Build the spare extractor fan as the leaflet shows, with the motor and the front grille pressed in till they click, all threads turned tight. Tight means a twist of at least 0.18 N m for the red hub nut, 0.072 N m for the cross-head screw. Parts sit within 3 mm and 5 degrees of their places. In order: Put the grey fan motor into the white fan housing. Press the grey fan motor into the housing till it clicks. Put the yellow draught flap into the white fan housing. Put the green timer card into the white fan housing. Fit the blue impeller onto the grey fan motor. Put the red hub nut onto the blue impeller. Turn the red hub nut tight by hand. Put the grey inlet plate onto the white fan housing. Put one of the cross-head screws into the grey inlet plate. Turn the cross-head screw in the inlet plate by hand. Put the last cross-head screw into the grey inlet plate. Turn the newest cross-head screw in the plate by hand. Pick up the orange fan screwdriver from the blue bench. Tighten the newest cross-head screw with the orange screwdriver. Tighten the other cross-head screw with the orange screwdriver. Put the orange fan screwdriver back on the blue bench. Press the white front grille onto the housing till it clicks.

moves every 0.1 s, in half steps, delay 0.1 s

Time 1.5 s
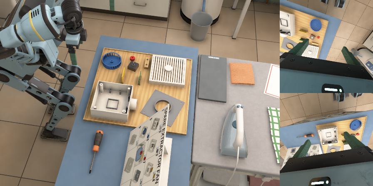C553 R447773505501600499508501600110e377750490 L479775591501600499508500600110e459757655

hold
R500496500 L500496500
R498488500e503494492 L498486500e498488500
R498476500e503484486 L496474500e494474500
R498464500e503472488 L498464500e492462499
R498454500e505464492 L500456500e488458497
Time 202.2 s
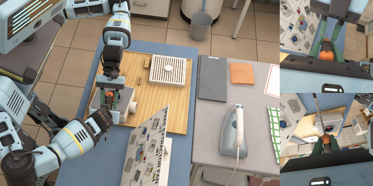C553 R480806456506574567400500509026e420755366 L480801457494571430400500508048e486760572

hold
hold
L501486512
L505462537
R500506496 L506444555
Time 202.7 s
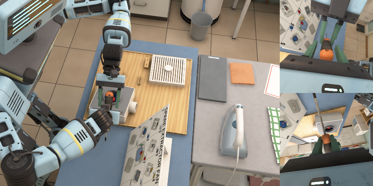C553 R480806456506574567400500509026e420755366 L480799458494571430400500508058e486760573

R497518488496500500500 L505442559e482472555
R490540477488502501500e494508496 L504462548504500500500e484478543
R482564468476502502500 L501496532510502499500
R473590466463502507500 L500534528520504498500
R469598467451502506500 L501556536531508494500
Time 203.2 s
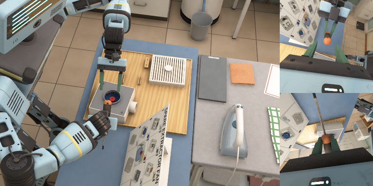C553 R477817450505582557400500510026e420757365 L481791471494574433400500509058e482755585

R462604471443504507500 L500574550539510493500
R462602471441504507500 L499582558545510492500
R466596471445504506500e568490556 L501586562549510490500e504486474
R472590476455504504500e559526543 L501588564549512490500e504486470
R481574484470502504500e547540534 L501580560547512492500
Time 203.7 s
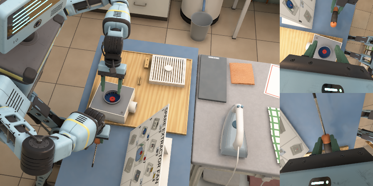C553 R468844442501599511401500513026e433751376 L481812486496594467402502518058e483754581

R491556491484500503500e529532518 L501574556543510491500
R496536498e515520511 L500558544535508493500
R498522500 L499542532526506496500
R500510500 L501522518514502497500
hold
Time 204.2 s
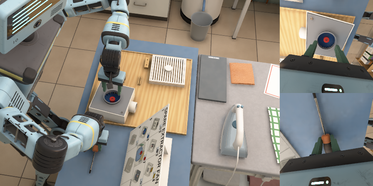C553 R466856441500600500401500514026e440758381 L481828498500600499404500526058e484753573

L500502502
hold
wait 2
R500498500500500500520
hold
hold
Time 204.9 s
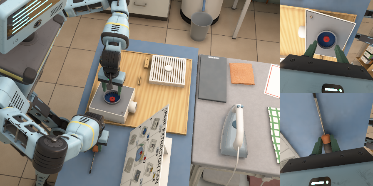C553 R466856441500600501401500514026e440758381 L481828498500600500403500526058e485753572

hold
hold
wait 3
R500486500 L513502509
R498468500 L528504522
R498444496 L549508540502496500500
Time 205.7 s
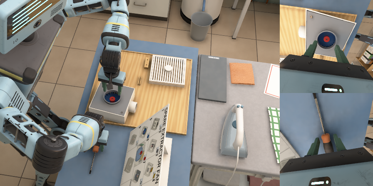C553 R466855441500600501401500514046e440757381 L482829499500600500403500526058e485753573

R499424490 L566512554
R495410482e456454474 L577514560500496500500
R492406473e446456470 L583514565500494500500
R491404467e440458469 L585514567500494500500
R491404465e438466469 L583512567500496500500
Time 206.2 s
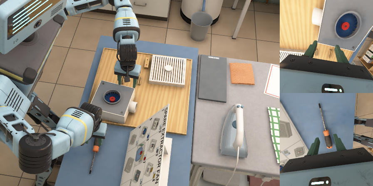C553 R465834437500600500401500514046e430746375 L500832513500600500402500522058e482757585

R491404465 L585514567500496500500
R491406463 L585514565500494498500
R491404463 L585514567500494498500
R491406463 L585514567502494500500
R493410465 L587514567
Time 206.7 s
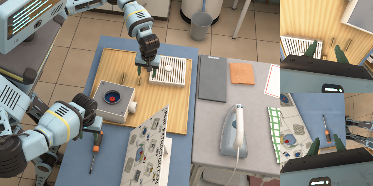C553 R462808427500600500401500514046e413738368 L523835532500600500402500518058e480762593

R492420469e465492489 L583514565500496498500e507514491
R494442477 L581512563500494498500e507512485
R497464486 L574512556
R498482494 L555510543500496500500
L538504527
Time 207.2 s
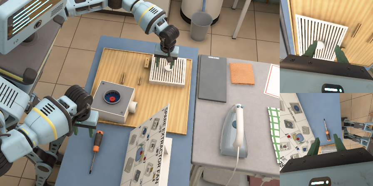C553 R460789420500600500401500514046e404735366 L545839549499600501401499513058e482767589

L517504513
hold
hold
hold
hold
L502520500
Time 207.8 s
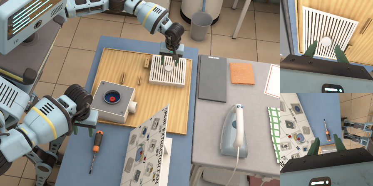C553 R460788419500600500401500514046e404735366 L550840553500600500401500512058e483769587

L502540502
L500546500
L500534500
L500518500500500498500
hold
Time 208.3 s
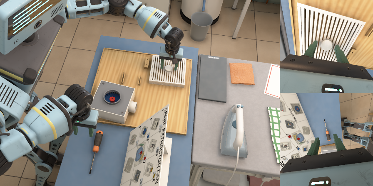C553 R460789419500600500401500514046e404735366 L550848553499600500401499512058e483773586

hold
L500500500500500500471
hold
hold
hold
